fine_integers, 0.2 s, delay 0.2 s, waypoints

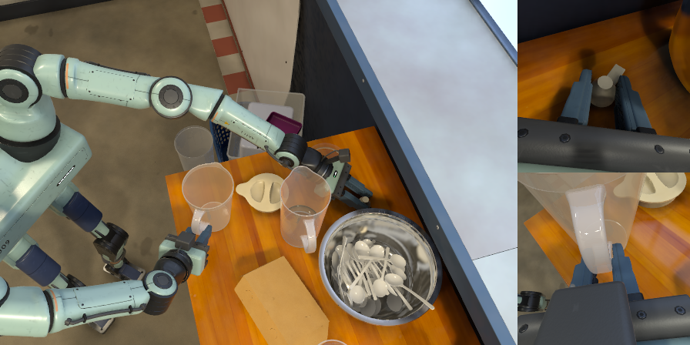R 428 134 69, -16 83 -54, 98 20 2, 22. L 717 412 22, 87 10 -48, 12 -99 0, 29. Camera 770 -187 1101, -25 43 -86, 87 49 -1
42824,13384,6862,-14189,-17534,-7956,2164,71654,41213,2230,-26501,-1602,-15638,2908

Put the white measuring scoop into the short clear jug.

42854,13380,6836,-14114,-17557,-7977,0,67460,41308,5891,-26506,-1604,-15524,2542
